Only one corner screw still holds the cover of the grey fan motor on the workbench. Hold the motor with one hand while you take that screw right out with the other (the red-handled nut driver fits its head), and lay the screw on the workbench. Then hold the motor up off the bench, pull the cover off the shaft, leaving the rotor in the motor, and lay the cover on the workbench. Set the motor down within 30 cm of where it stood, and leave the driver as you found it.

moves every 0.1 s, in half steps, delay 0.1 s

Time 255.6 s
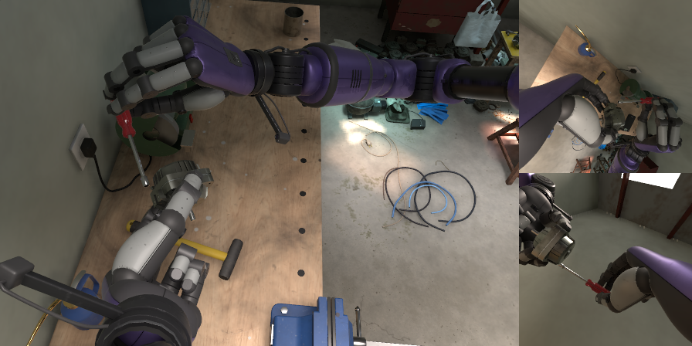C555 R446625374408528471482407467016t527558717i541599719m511600719r482575598l461574588e621674461 L473635331521519596554416505070t525467717i542369720m511373719r482425598l461427589e525654171

R505486497514506476500e460372568 L514504507480490542500e487470499
R504486499512506476500e458382551 L512504505481490538500e489476505
R506488498510504477500e458396536 L510504506483490536500e492482510
R504488499510504477500e455408524 L510504506484490535500e493486512
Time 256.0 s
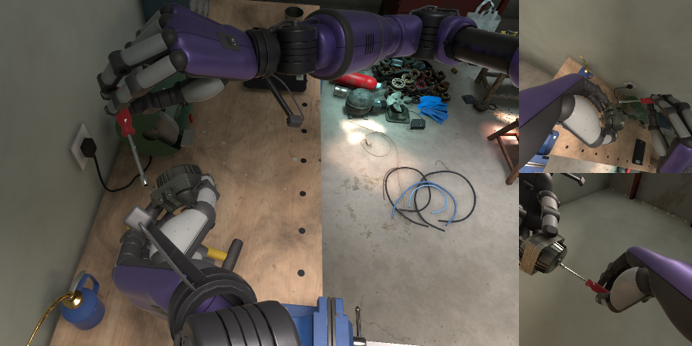C555 R446625374414547480464416460016t527558717i541599719m511600719r482575598l461574588e617650474 L474638332504537593576438521070t524467717i542369720m510373719r482425598l461427589e523649170

R501486498511502479500e450420513 L510506506484490535500e493490514
R501488496513500478500e446432506 L510506506484490533500e494492516
R498486494511500480500e443450494 L507506504486490533500e494492518
R496482493515502477500e429466482 L506510507483488538500
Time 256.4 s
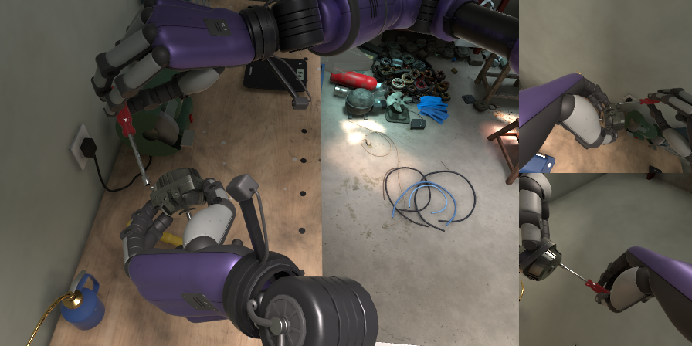C555 R445624374421560486451425455016t527558717i541599719m511600719r482575598l461574588e612638477 L474640333487545589586461532070t524467717i542369720m510373719r482425598l461427589e522646172

R495480489518504473500e408482464 L506514509477486547500
R498478484521506470500e392484452 L506514509475484552500t507451487
R500478484523508469500 L503516505476484552500
R500476484523510471500 L502514506477484554500e496494540
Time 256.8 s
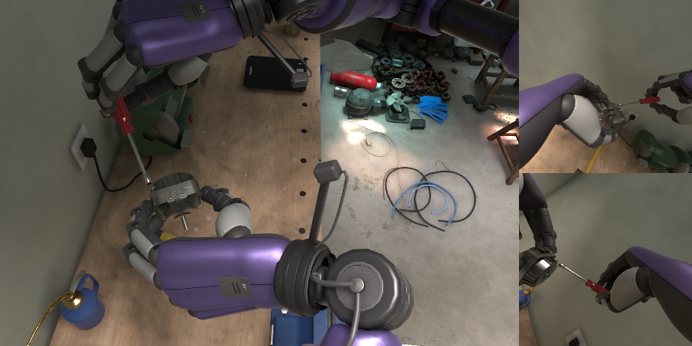C555 R444622373438579501433448448016t527558717i541599719m511600719r482575598l461574588e592629471 L472644333457548576588505546070t524467717i542369720m510373719r482425598l461427589e520643181

R502476483524512473500 L499516504475482554500e495490543
R503478487524516473500 L497516505475482554500e495490545
R503480489524520473500 L493516504475482554500e499498544
R505482488522520474500 L490514501475482554500e512532536
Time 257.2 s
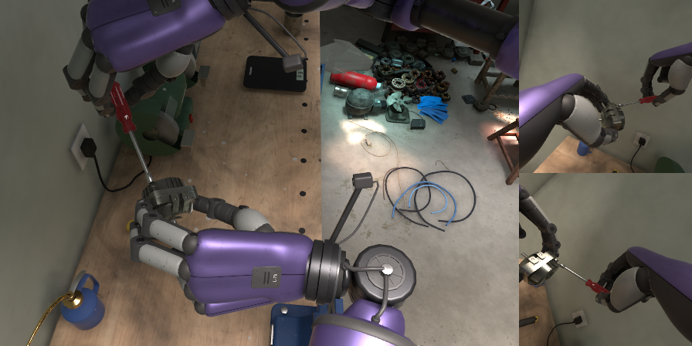C555 R445620372458588521418473450016t527558717i541599719m511600719r482575598l461574588e572617459 L469646333429536561570550552070t524468717i542369720m510373719r482425598l461427589e519640192

R507484488522522474500 L489512499477484554500e527572524
R508486492519522476500 L493512498480486549500t508450487e536590509
R506488492516520481500 L495508497484488541500e536582503
R505492497511514487500 L498504499491494527500e528560497
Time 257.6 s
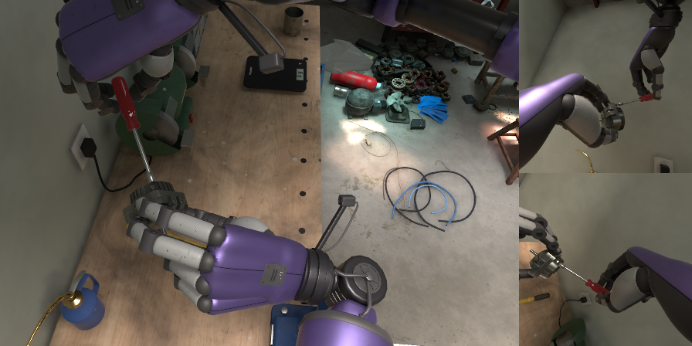C555 R448618371479590538408495461016t527558717i541599719m511600719r482575598l461574588e557606446 L465648332413516547540579547070t525468717i542369720m510374719r482425598l461427589e525655197

R506496498 L500500500497498513500
hold
hold
hold
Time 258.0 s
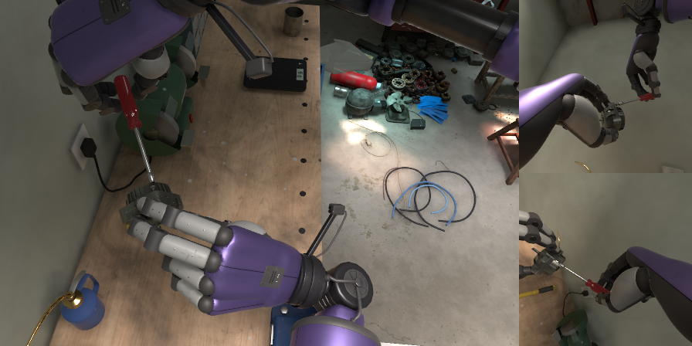C555 R448617372482590540407498464016t527558717i541599719m511600719r482575598l461574588e555604443 L465648332412512545534582546070t525468717i542369720m510374719r482425598l461427589e526658197

hold
hold
R503496497 L501496498
hold
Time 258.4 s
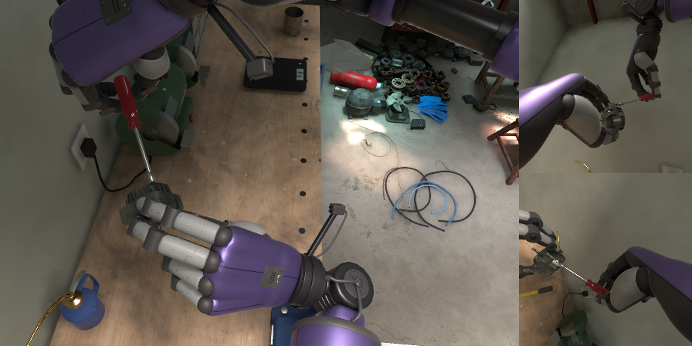C555 R448618372482590540407498463016t527558717i541599719m511600719r482575598l461574588e555604444 L465648331412512546535581546070t525468717i542369720m510374719r482425598l461427589e526658196

hold
R503496497
hold
R506496498
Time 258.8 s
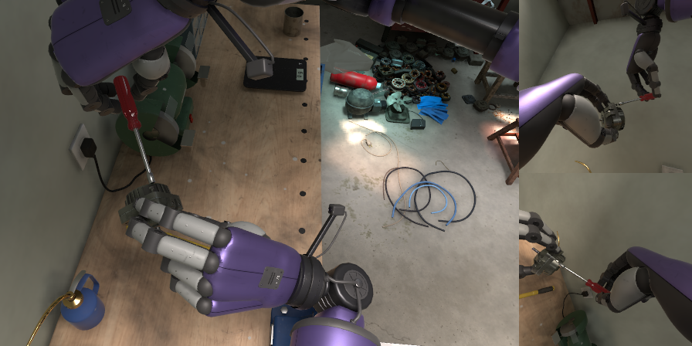C555 R448617371482590540407498463016t527558717i541599719m511600719r482575598l461574588e555604443 L464648331412512546535581546070t525468717i542369720m510374719r482425598l461427589e526658196

R509496494498502501500 L504496499498500501500
R510498489499504502500
R509498487499502502500
R510500489499500502500
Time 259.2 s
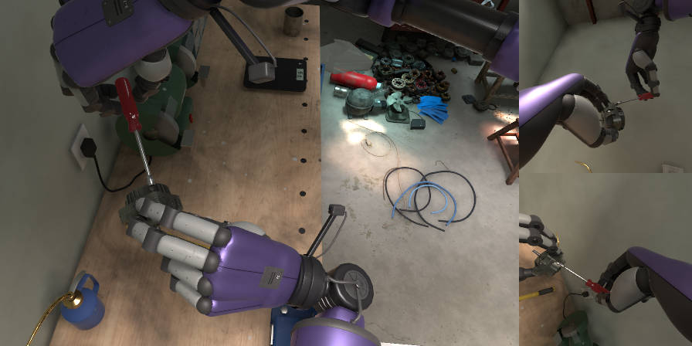C555 R449618370482590540406496465016t527558717i541599719m511600719r482575598l461574588e555605443 L464648331412513545535582545070t525468717i542370720m510374719r482425598l461427589e526658196

R507504494499498502500 L504496501
R504508499499498504500
R502510499499496504500
R501510498497496503500
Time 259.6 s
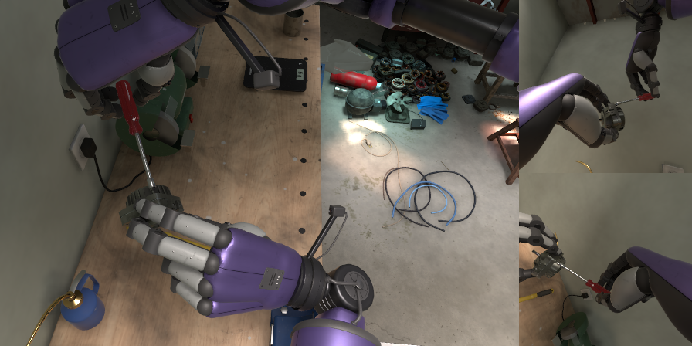C555 R449619370479590539407494464016t526558717i541599719m511600719r482575598l461574588e556606444 L465648331412513545535582546070t525468717i541370720m510374719r482425598l461427589e526658196

R502512499490496501500
R501514504484492500500
R498518507479490499500
R498520507477492500500
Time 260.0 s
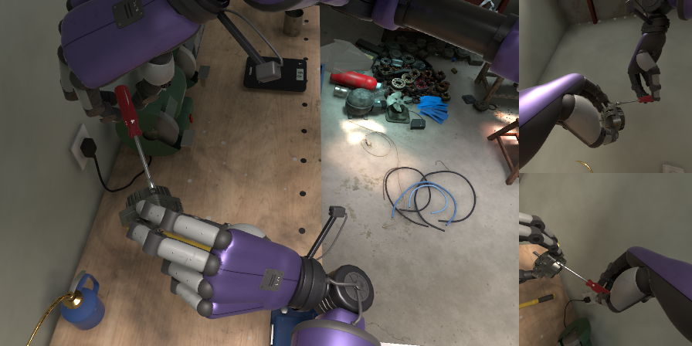C555 R448621370477592531409490461016t526558717i541599719m511600719r482575598l461574588e559610448 L465648331412512545535582546070t525468718i541370720m510374719r482425598l461427589e526658196

R501516504482492503500
R506508498487494507500 L502494501500500500500
R510502497491494513500 L507490502504504491500
R512500497492494517500 L510488506508508477500
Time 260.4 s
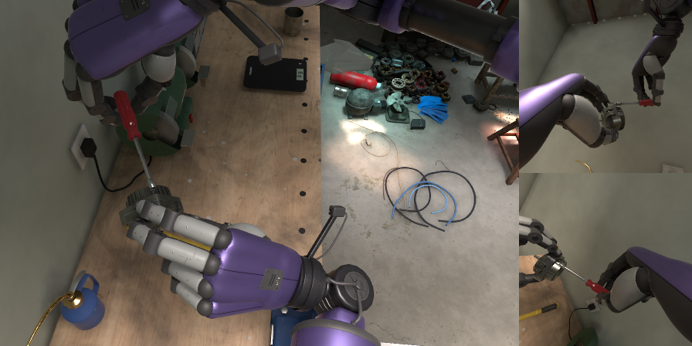C555 R447624371473594518411482458016t526558717i541599719m511600719r482575598l461574588e566616454 L465649331412513546536581546070t525468718i541370720m510374719r482425598l461427589e526658196

R514502498490494523500 L514484507516512460500e504510482
R514502498487492528500 L514484505522514451500e505512480
R516506500485490531500 L516480504523516446500e506512478
R515506502483488531500 L516478504523516446500e506512478
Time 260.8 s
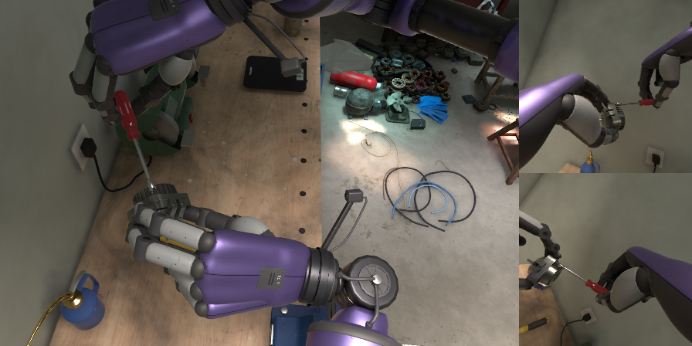C555 R447624371452587509419460456016t526558717i541599719m511600719r482575598l461574588e581626464 L468648332427535558566554551070t525468718i541370720m510374719r482425598l461427589e528662191

R515506502483488531500 L513478503524516448500e505512480
R515508500483490529500e567548526 L511480501524516450500e505510480
R513508501483490529500 L508478500524516450500e505508480
R513506501485490531500 L508476498524518450500e506508482
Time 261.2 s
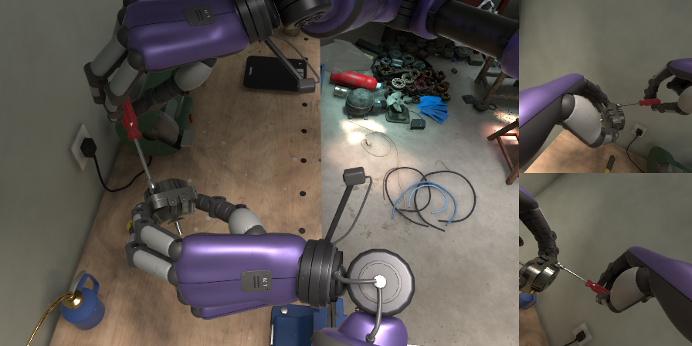C555 R447624371433574495435438456016t526558717i541599719m511601719r482575598l461574588e599635473 L471645333451548573586513549070t525468717i541370720m510374719r482425598l461427589e529664188

R513508501487490528500e548546508 L508476498522518451500e504508484
R511510501486490526500e537548500 L506476498521516455500e505506486
R510508499486490526500e528560488 L503478497520514458500e504504491
R510510497488492524500e521576476 L501482496520514459500e504506493
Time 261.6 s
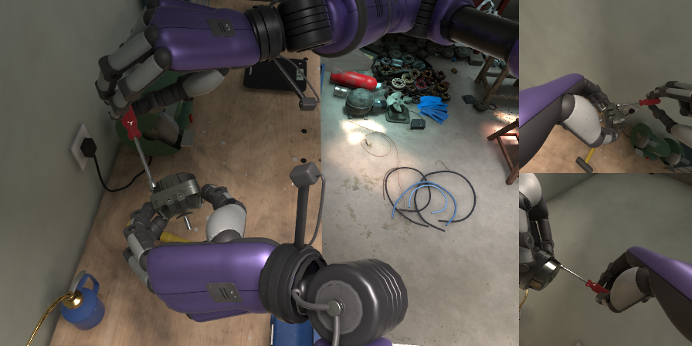C555 R448624372421560485451424458016t526558717i541599719m511601719r482575598l461574588e610641475 L473643333476549584589478539070t525468717i541370720m510374719r482425598l461427589e530666186

R508510498488494524500e512588466 L499480496520514459500
R508512498486492526500e510596458 L497480497522514457500e500500494
R508514498487492528500e508606446 L497482497521516455500e487476473
R508514500487492528500e504620429 L495482497523518453500e475450445
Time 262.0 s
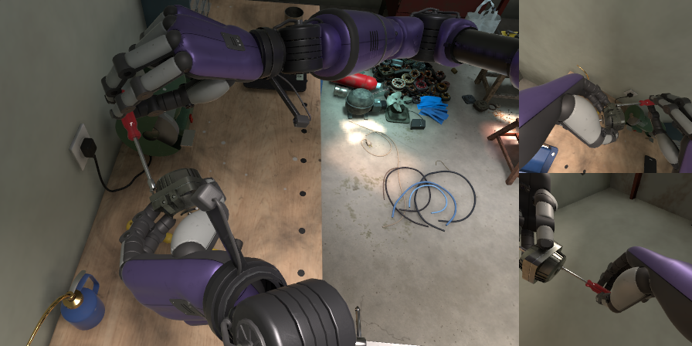C555 R449624372412541475470412462016t526558717i541599719m511601719r482575598l461574588e618657471 L474639332500540592579444525070t525468717i541369720m510374719r482425598l461427589e531667185

R506512498485492529500 L492480492526518450500e473442439
R505514497485492529500 L488480487527518447500e487470466
R505514497485492531500t507545482 L489480489525518448500e494484487
R504514499483492531500 L488484495525518448500e494488502
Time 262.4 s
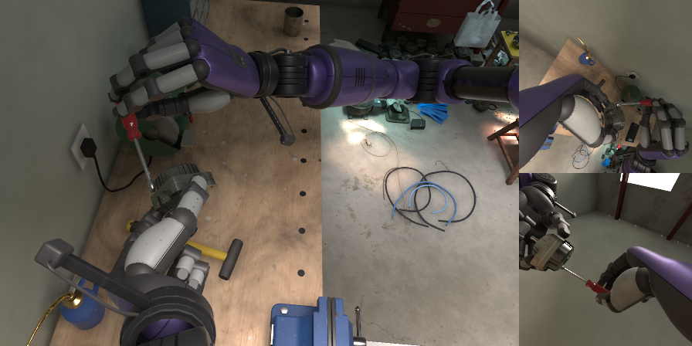C555 R449625372407515465496404471015t526558717i541599719m511601719r482575598l461574588e624686452 L473635330526515595547412502070t525468717i541369720m510374719r482425598l461427589e527658174

R502514499483492529500 L486486495526516450500e499502521
R499514498485492529500 L486490493526516450500e503516543
R499510496485492531500e446554407 L488490493528516449500
R499510498485490531500e439542411 L489496497527516447500
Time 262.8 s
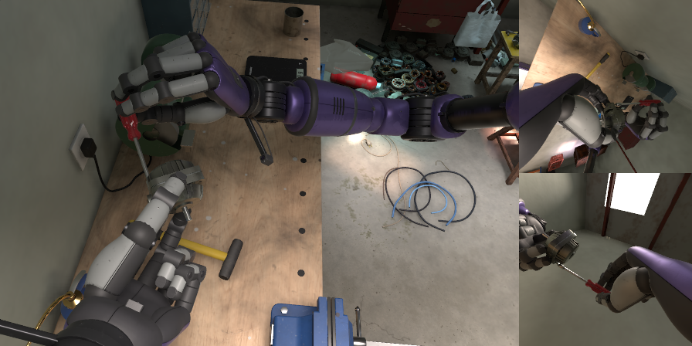C555 R449626372409489459520404482016t527558717i541599719m511600719r482575598l461574588e620701433 L470632328537486592508402482070t526468718i541369720m510374719r482425598l461427589e527661179

R499508502485490529500 L489498499527516447500
R496508501485490529500 L489500497527514447500
R496508499487492528500 L491502496526514450500
R497506497490494523500 L493502496524512457500
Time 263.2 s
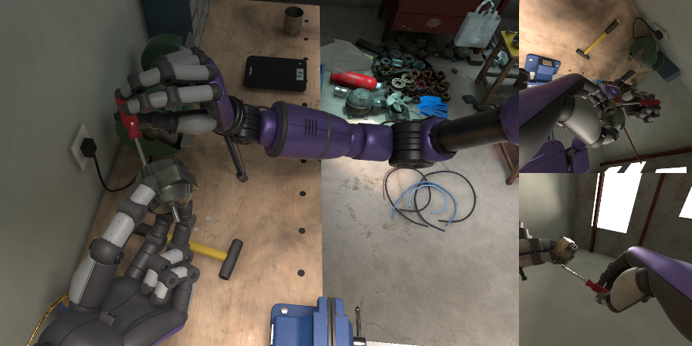C555 R449627373418464455543410494016t527558717i541599719m511600719r482575598l461574588e609707418 L467631327536455582466412467070t527468718i542369720m511374719r482425598l461427589e530666191

R497502497492494517500 L496500499518508466500
R501500498496496507500 L502498501509504481500t504450487
L506492500
hold
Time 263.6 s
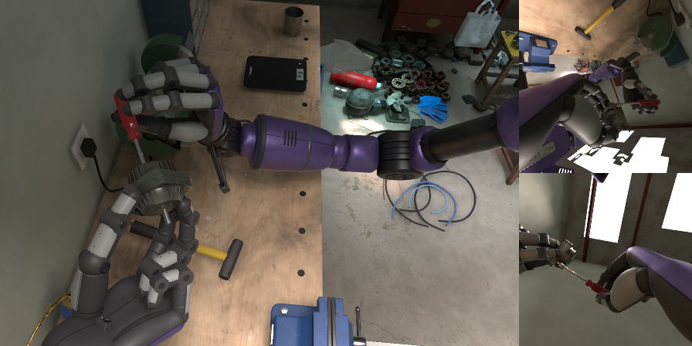C555 R449627373423455455551414500016t527558717i541599719m511600719r482575598l461574588e603706413 L465631326531443576450422462070t527468718i542369720m511374719r482425598l461427589e532668197

hold
hold
R502498499
R502496501
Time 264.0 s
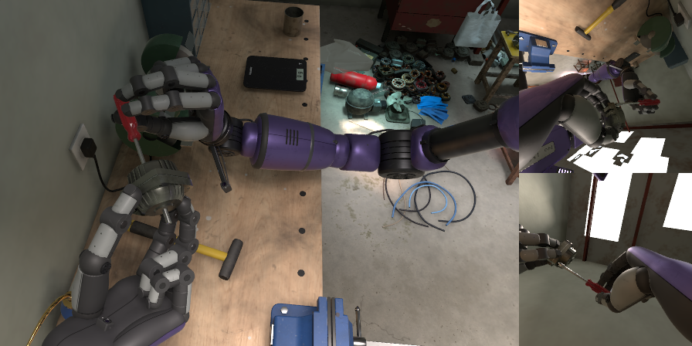C555 R449627373423456455550413499016t527558717i541599719m511600719r482575598l461574588e603706413 L465631326531444577451422462070t526468718i542369720m511374719r482425598l461427589e532668196

hold
hold
hold
R502498501501502502500 L504496501502500499500
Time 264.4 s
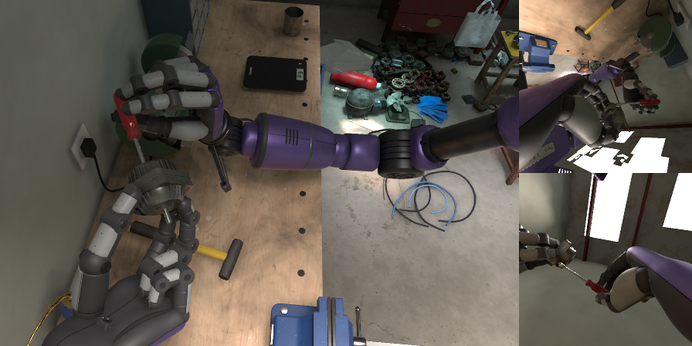C555 R449627373423456455550413499016t527558717i541599719m511600719r482575598l461574588e603706413 L465631326531444577451421462070t526468718i542369720m511374719r482425598l461427589e532668196

hold
hold
R502496501 L504494499
R502496501 Lt503451487i497528494
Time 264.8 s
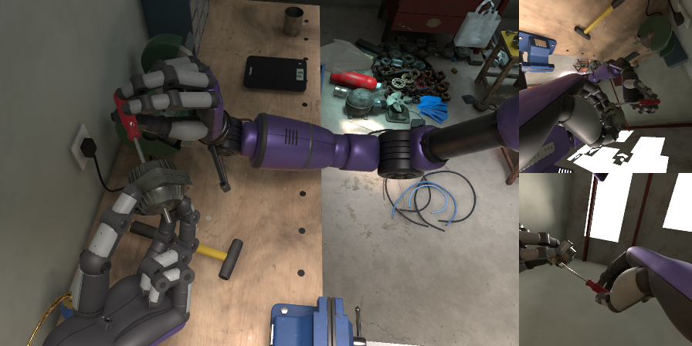C555 R449627373423455455550414499016t527558717i541599719m511600719r482575598l461574588e603706413 L465631327531443576451422461070t526468718i542369720m511374719r482425598l461427589e532668196

R501496504
R501496504
R502496506
hold
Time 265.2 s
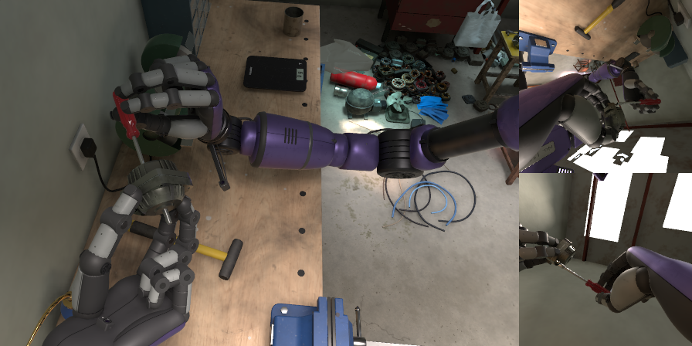C555 R448627374423455455550414499016t527558717i541599719m511600719r482575598l461574588e603706414 L465631326531443576451422461070t525468717i542369720m511374719r482425598l461427589e532668196

hold
hold
hold
hold
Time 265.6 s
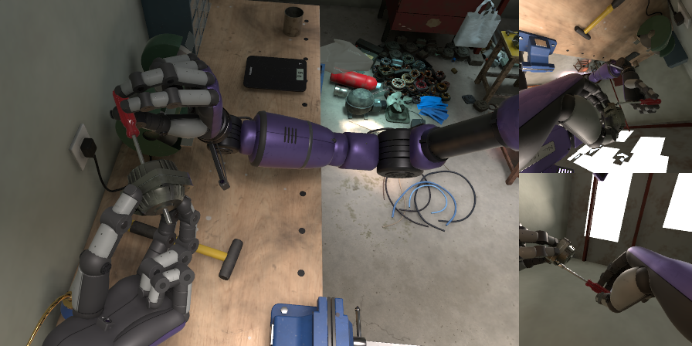C555 R448627374423455455551414499016t527558717i541599719m511600719r482575598l461574588e603706414 L465631326531443576451422461070t525468717i542369720m511374719r482425598l461427589e532668196

R504496499
R506496498
hold
hold
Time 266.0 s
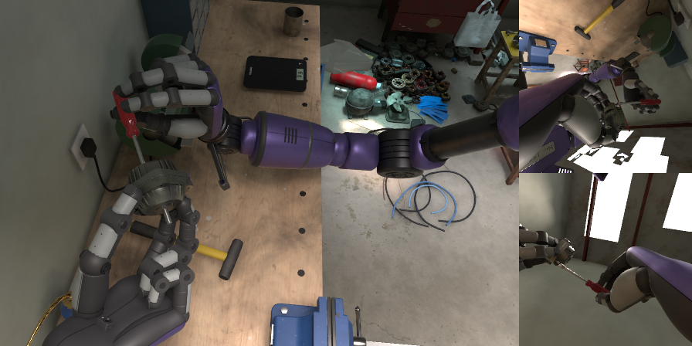C555 R448627374423455455550414499016t527558717i541599719m511600719r482575598l461574588e603706414 L465631326531443576451422461070t525468717i542369720m511374719r482425598l461427589e532668196

hold
R503496503501500496500
R501494504503502489500 L506496500499498504500
R505490505508506481500 L511492501491494519500
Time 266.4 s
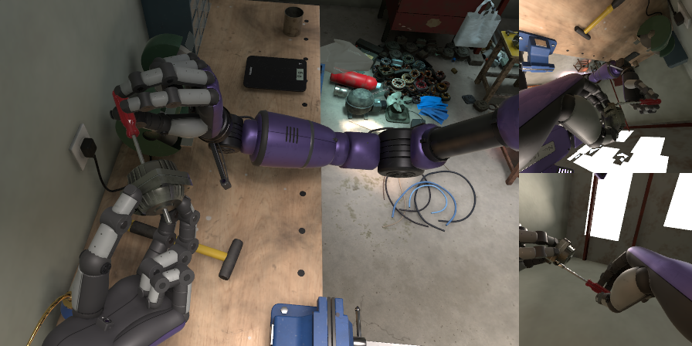C555 R448627375421459455547412498016t527558717i541599719m511600719r482575598l461574588e605706416 L465631326531444577452421461070t525468717i542369720m511374719r482425598l461427589e532668196

R509490502512508474500 L515488502483488538500
R510488499515510469500 L517482502478484549500
R510486499517510469500 L519486501475484554500
R508484500517510469500 L519490503474484557500
